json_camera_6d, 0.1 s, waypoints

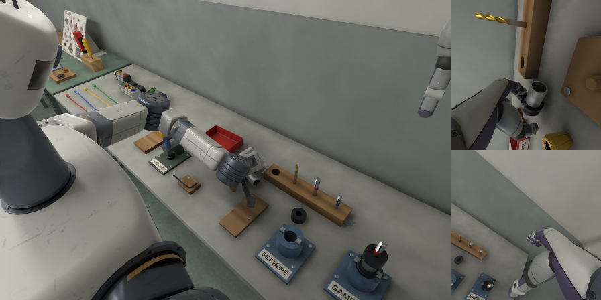R 287 -82 341, 8 74 66, 70 -51 49, 96, tips 15 -12 123, 21 106 124, 4 106 125, -13 107 122, -28 104 102. L 68 64 895, -25 18 95, -88 37 -31, 55, tips 15 -12 124, 24 -82 125, 7 -82 125, -10 -40 66, -22 -39 60. Camera 674, -8 -74 -66
{"right": {"position": [0.287, -0.082, 0.341], "rotation": [-0.705, -0.428, 0.566, 0.705, -0.515, 0.488], "gripper": 0.096, "thumb": [0.015, -0.012, 0.123], "index": [0.021, 0.106, 0.124], "middle": [0.004, 0.106, 0.125], "ring": [-0.013, 0.107, 0.122], "little": [-0.028, 0.104, 0.102]}, "left": {"position": [0.068, 0.064, 0.895], "rotation": [0.409, 0.910, -0.065, -0.877, 0.372, -0.306], "gripper": 0.055, "thumb": [0.015, -0.012, 0.124], "index": [0.024, -0.082, 0.125], "middle": [0.007, -0.082, 0.125], "ring": [-0.010, -0.040, 0.066], "little": [-0.022, -0.039, 0.060]}}

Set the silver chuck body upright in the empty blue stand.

{"right": {"position": [0.287, -0.081, 0.341], "rotation": [-0.705, -0.428, 0.566, 0.705, -0.515, 0.488], "gripper": 0.096, "thumb": [0.015, -0.012, 0.123], "index": [0.021, 0.106, 0.124], "middle": [0.004, 0.106, 0.125], "ring": [-0.013, 0.107, 0.122], "little": [-0.028, 0.104, 0.102]}, "left": {"position": [0.068, 0.064, 0.895], "rotation": [0.401, 0.913, -0.070, -0.883, 0.365, -0.295], "gripper": 0.044, "thumb": [0.015, -0.018, 0.124], "index": [0.024, -0.077, 0.125], "middle": [0.007, -0.077, 0.125], "ring": [-0.010, -0.040, 0.066], "little": [-0.021, -0.039, 0.059]}}
